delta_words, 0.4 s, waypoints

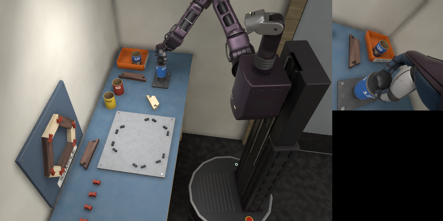R -29 1008 1197, 0 100 0, -60 0 80, 43, tips 12 11 105, 20 67 105, 6 67 106, -8 34 53, -18 33 47. Base. Camera 1165, 0 77 64, 100 0 0

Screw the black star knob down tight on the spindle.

R up 1 near 1 ccw 52t500500500i500500500m500500500r500499502l500500502 B500500500
